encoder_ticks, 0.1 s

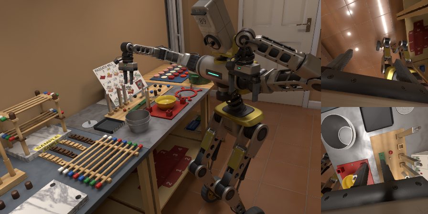R joints 122 84 -101 98 -81 100 -12, 393 -449 226, 16 9 -98, 45 -89 -1, 32. L joints 164 74 -117 125 133 -115 52, 240 299 326, 0 0 -100, -8 -100 0, 110. Torso joints 353. Base. Camera 931 892 709, -44 -79 -43, -85 52 -10
3437,3008,899,3164,1126,3185,1915,32,3918,2888,717,3468,3565,739,2637,110,353,0,0,2048

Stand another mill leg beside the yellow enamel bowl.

3456,2960,837,3026,1140,3102,1816,32,3918,2886,718,3465,3567,737,2636,110,351,0,0,2048
